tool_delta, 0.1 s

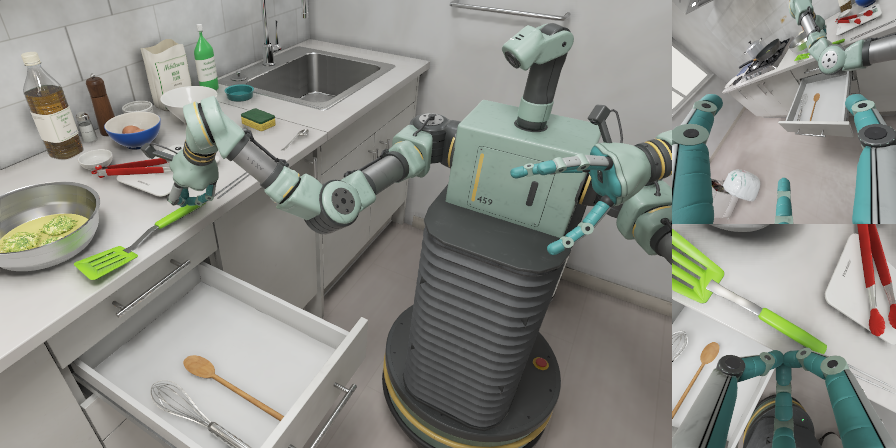R -319 562 841, -39 87 28, 52 -4 85, 0, tips 0 -9 144, 7 4 143, -7 3 143. L 309 395 599, -94 33 -8, -6 8 100, 142, tips 0 82 147, 71 -41 147, -71 -41 147. Camera 905, 0 60 80, 100 0 0

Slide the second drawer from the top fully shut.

R417473488499507505506t500495503i506504504m494504504 L500500500500500500500
